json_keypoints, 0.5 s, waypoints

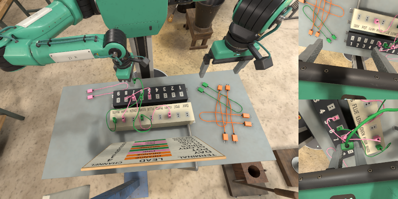R 460 -43 298, 3 8 -100, 98 -22 1, 24. L 544 278 416, 0 0 -100, 0 -100 0, 110. Camera 818 36 818, -44 -2 -90, 9 99 -7
{"right": {"points": [456.0, -52.5, 417.2, 438.2, -37.8, 297.4, 480.9, -47.3, 297.9]}, "left": {"points": [544.7, 278.3, 536.3, 544.5, 213.2, 416.3, 544.4, 343.2, 416.2]}}

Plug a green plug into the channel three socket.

{"right": {"points": [427.0, 44.9, 358.5, 422.1, 91.6, 247.6, 442.0, 89.7, 247.7]}, "left": {"points": [544.5, 278.1, 536.4, 544.4, 213.0, 416.4, 544.3, 343.0, 416.3]}}
